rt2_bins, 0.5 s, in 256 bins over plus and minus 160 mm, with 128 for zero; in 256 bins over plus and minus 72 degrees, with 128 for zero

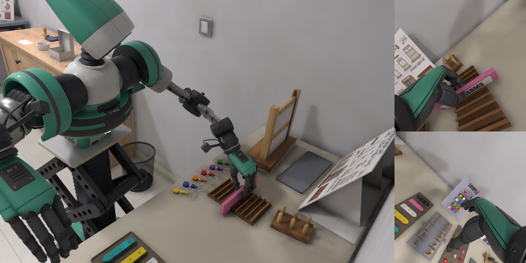R 415 -435 316, 0 0 -100, 100 0 0, 96, tips 15 -12 123, 21 106 124, 4 106 125, -13 107 122, -28 104 102. L 554 139 53, 9 -2 -100, -98 19 -9, 6, tips 15 -36 124, 23 -57 125, 6 -57 125, -10 -40 62, -21 -40 56. Base. Camera 793 -609 738, -42 74 -52, 85 53 6

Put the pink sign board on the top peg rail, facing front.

0 128 128 128 128 128 128 0 128 128 128 128 128 128 128 128 128 128 128 128 128 128 128 128 128 146 128 128 128 255 128 134 132 129 124 130 128 125 130 128 127 125 127 127 126 128 128 128
